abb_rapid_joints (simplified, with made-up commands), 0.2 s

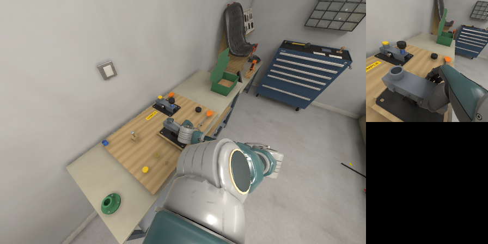R joints -45 33 28 121 -6 -69 118, 273 -527 122, 47 -15 -87, -18 -98 7, 50, tips 17 14 125, 20 79 125, 3 78 125, -12 77 121, -34 80 112. Torso joints 812. Base. Head -68 49. Camera 79 -79 750, 24 -61 -75, -93 -37 0
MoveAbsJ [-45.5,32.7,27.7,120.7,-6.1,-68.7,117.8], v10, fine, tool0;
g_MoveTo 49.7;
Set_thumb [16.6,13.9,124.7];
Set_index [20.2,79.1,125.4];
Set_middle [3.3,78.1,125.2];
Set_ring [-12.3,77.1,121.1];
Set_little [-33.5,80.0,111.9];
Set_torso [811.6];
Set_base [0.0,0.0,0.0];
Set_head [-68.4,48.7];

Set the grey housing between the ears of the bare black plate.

MoveAbsJ [-44.8,32.0,25.9,118.4,-8.3,-66.3,119.4], v80, fine, tool0;
g_MoveTo 35.1;
Set_thumb [18.6,52.2,113.3];
Set_index [20.3,56.6,120.4];
Set_middle [4.1,67.6,122.9];
Set_ring [-12.6,73.1,120.8];
Set_little [-33.4,79.2,111.8];
